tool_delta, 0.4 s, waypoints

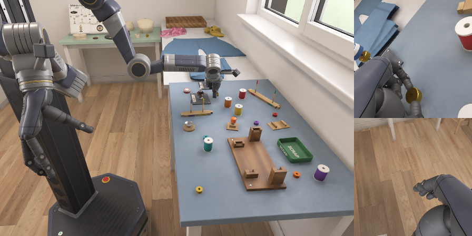R -233 336 369, 56 83 -2, -50 32 -81, 96, tips 15 -12 123, 21 106 124, 4 106 125, -13 107 122, -28 104 102. L 188 575 1023, 0 100 0, -27 0 -96, 11, tips 18 -29 106, 17 -64 108, 7 -45 63, -10 -43 56, -22 -42 51. Base. Camera 591, -1 57 82, 100 1 0

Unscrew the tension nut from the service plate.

R500500500500500500500 L500500517500500505489t499489496i502513493m500500500r500500500l501501501 B500500500
